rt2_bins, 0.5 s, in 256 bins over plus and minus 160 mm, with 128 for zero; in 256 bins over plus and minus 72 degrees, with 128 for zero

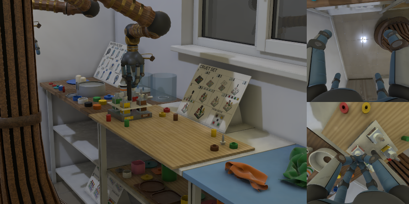R 551 89 169, 0 0 -100, -100 1 0, 5, tips 0 -13 178, 12 0 179, 0 12 179, -12 0 179. L 111 655 309, 0 0 -100, 66 -75 0, 195, tips 0 110 179, 110 0 179, 0 -110 179, -110 0 179. Base. Camera -548 -2062 698, 48 84 -25, 87 -49 0

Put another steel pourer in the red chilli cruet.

0 128 128 120 128 128 128 255 128 128 128 128 128 128 128 128 128 128 128 128 128 128 128 128 128 128 0 128 128 128 128 128 128 128 128 128 128 128 128 128 128 128
